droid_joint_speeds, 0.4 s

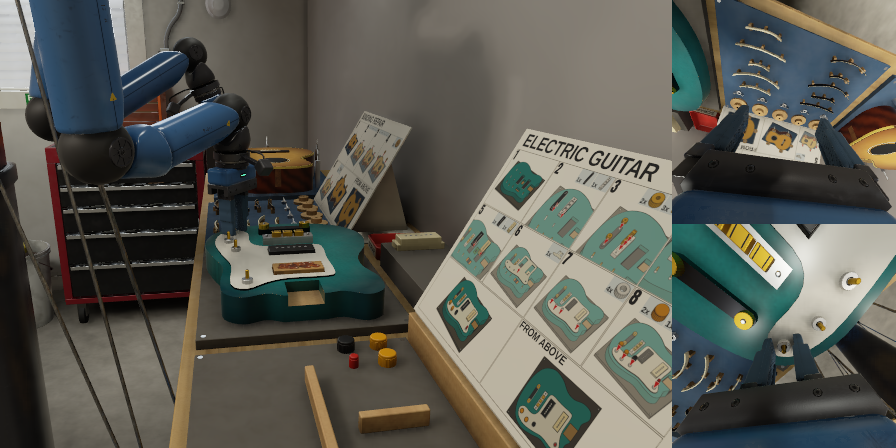R joints -46 -3 105 0 -101 -88, 313 26 942, 0 0 -100, -72 -69 0, 27. L joints 21 -21 140 8 -98 -18, 352 286 1065, 37 0 -93, 0 100 0, 94. Torso joints 839. Base. Camera 151 -1036 1260, 32 90 -28, 94 -33 1

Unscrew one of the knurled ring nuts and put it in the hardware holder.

[-0.01, 0.00, 0.00, -0.01, 0.01, 2.25, 0.71, 0.00, 0.00, 0.00, 0.00, 0.00, 0.00, 0.00, 0.000, 0.000, 0.000, 0.000]
